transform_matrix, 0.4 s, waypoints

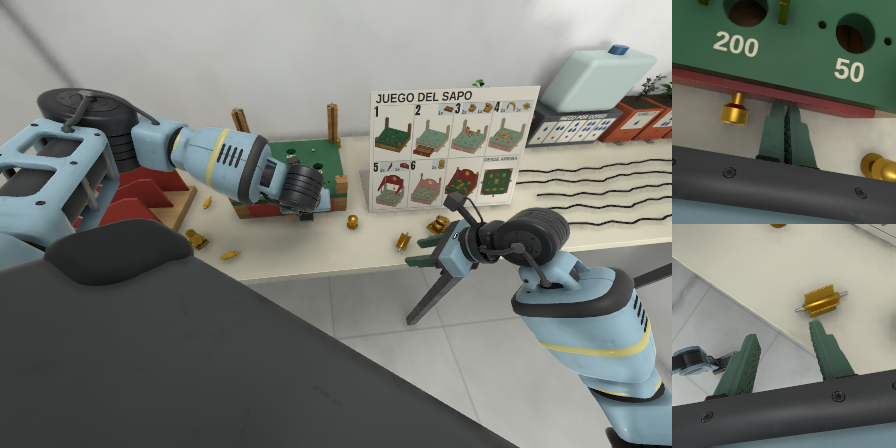R 496 -3 71, 11 57 -81, 98 -18 0, 49. L 508 298 42, 42 31 -85, 56 -83 -2, 3. Base. Camera 180 35 502, 55 29 -78, 47 -88 0
right matrix: 0.145 0.984 0.106 0.496 0.799 -0.179 0.574 -0.003 0.583 0.001 -0.812 0.071; gripper: 0.049
left matrix: 0.710 0.561 0.425 0.508 0.470 -0.827 0.308 0.298 0.524 -0.019 -0.851 0.042; gripper: 0.003
base: 0.000 0.000 0.000

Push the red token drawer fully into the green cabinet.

right matrix: 0.145 0.984 0.105 0.497 0.799 -0.179 0.574 -0.002 0.583 0.001 -0.812 0.071
left matrix: 0.707 0.566 0.424 0.509 0.474 -0.824 0.310 0.299 0.525 -0.018 -0.851 0.042; gripper: 0.006
